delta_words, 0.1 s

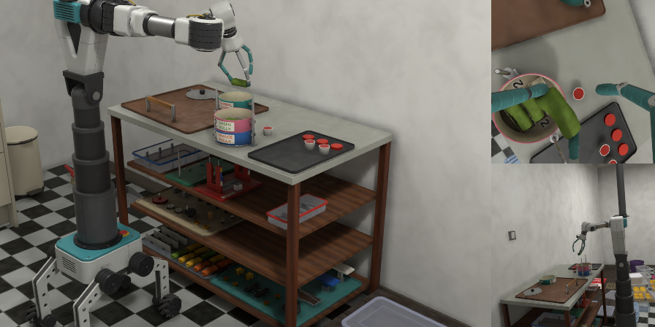R -11 756 2639, 25 92 30, 96 -20 -20, 76, tips 0 -45 200, 37 21 199, -39 24 200. Base. Camera 995, 0 39 92, 100 0 0

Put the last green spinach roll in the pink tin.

R down 4 tipaway 0 close 4t500502500i500500500m502497500 B500500500
